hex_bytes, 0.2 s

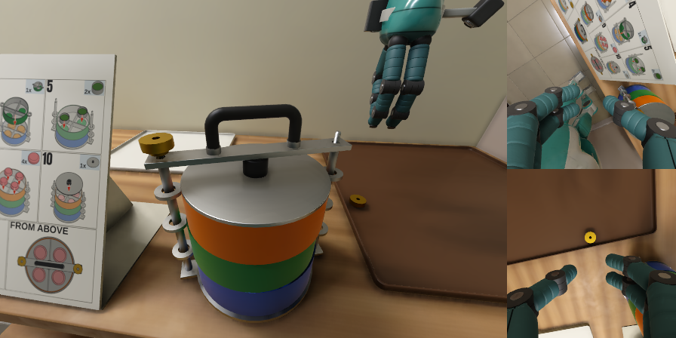R 190 79 307, 1 100 -2, -28 -1 -96, 32, tips 0 -25 146, 12 24 147, -12 24 147. L -258 -75 140, 0 100 0, 64 0 77, 25, tips 0 22 146, 12 -21 147, -12 -21 146. Base. Head -1 30. Camera 260, 0 50 87, 100 0 0

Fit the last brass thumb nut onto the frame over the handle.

8297E19EE8167FD62CBF3800800800800800800800800800800800800800800800CC0800800800800800800800800800800800800800800
